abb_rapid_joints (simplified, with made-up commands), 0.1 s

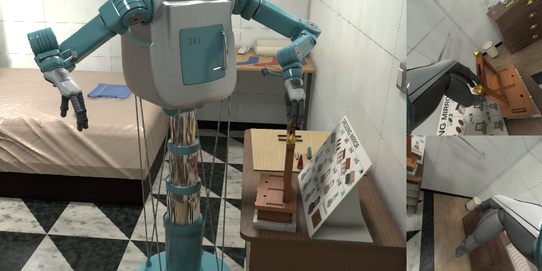R joints -43 33 71 123 76 -84 -22, 189 -540 395, -1 1 -100, 100 -1 -1, 96, tips 15 -12 123, 21 106 124, 4 106 125. L joints 55 45 -80 116 34 -58 47, 429 118 305, 3 -2 -100, -86 50 -3, 30, tips 15 -24 124, 24 -69 126, 6 -69 126. Torso joints 554. Base. Camera 1310 -1065 832, -69 62 -38, 66 75 1
T_ROB_R: MoveAbsJ [-42.7,32.6,71.3,123.1,75.7,-83.6,-21.5], v10, fine, tool0;
T_ROB_R: g_MoveTo 96.0;
T_ROB_R: Set_thumb [15.0,-12.0,123.1];
T_ROB_R: Set_index [21.2,105.7,124.2];
T_ROB_R: Set_middle [4.0,106.3,125.3];
T_ROB_L: MoveAbsJ [55.5,45.4,-79.6,115.7,33.9,-57.7,47.4], v10, fine, tool0;
T_ROB_L: g_MoveTo 30.1;
T_ROB_L: Set_thumb [15.4,-24.1,124.5];
T_ROB_L: Set_index [23.9,-69.0,126.0];
T_ROB_L: Set_middle [6.2,-69.5,125.6];
Set_torso [554.3];
Set_base [0.0,0.0,0.0];

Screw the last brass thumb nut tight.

T_ROB_R: Set_index [21.2,105.6,124.3];
T_ROB_L: MoveAbsJ [55.7,45.5,-79.7,115.4,34.4,-57.1,46.7], v20, fine, tool0;
T_ROB_L: g_MoveTo 19.5;
T_ROB_L: Set_thumb [15.4,-29.1,124.5];
T_ROB_L: Set_index [23.9,-62.0,126.0];
T_ROB_L: Set_middle [6.2,-63.5,125.6];
Set_base [0.1,-0.1,0.0];
